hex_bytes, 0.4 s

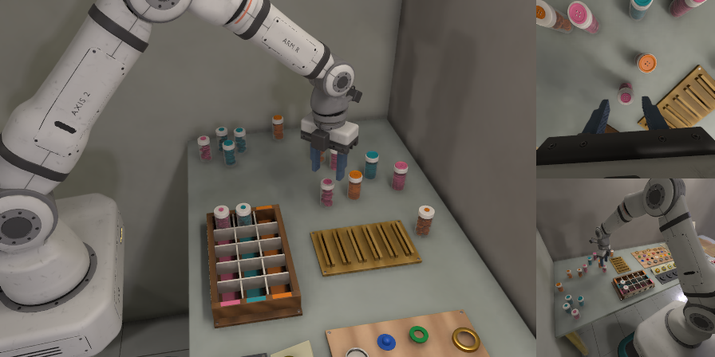R 101 613 810, 1 100 0, 80 -1 -60, 50. Base. Camera 704, -3 61 79, 100 5 0

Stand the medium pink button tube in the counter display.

8018089C3800800800C34800800800
